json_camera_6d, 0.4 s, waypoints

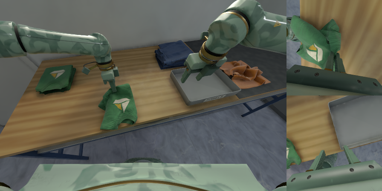R 205 -72 413, -1 42 91, 98 -16 8, 60. L -154 -35 513, 6 73 68, -23 -66 72, 6. Base. Head 0 55. Camera 472, 0 -57 -82
{"right": {"position": [0.205, -0.072, 0.413], "rotation": [-0.178, -0.892, 0.415, 0.984, -0.157, 0.083], "gripper": 0.060}, "left": {"position": [-0.154, -0.035, 0.513], "rotation": [-0.970, 0.205, -0.130, -0.234, -0.655, 0.718], "gripper": 0.006}, "base": [0.000, 0.000, 0.000], "head": [0.000, 0.961]}

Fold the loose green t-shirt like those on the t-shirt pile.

{"right": {"position": [0.205, -0.072, 0.413], "rotation": [-0.178, -0.892, 0.416, 0.984, -0.157, 0.083], "gripper": 0.060}, "left": {"position": [-0.162, -0.043, 0.557], "rotation": [-0.971, 0.203, -0.129, -0.230, -0.629, 0.743], "gripper": 0.005}, "base": [0.000, 0.000, 0.000], "head": [0.000, 0.960]}
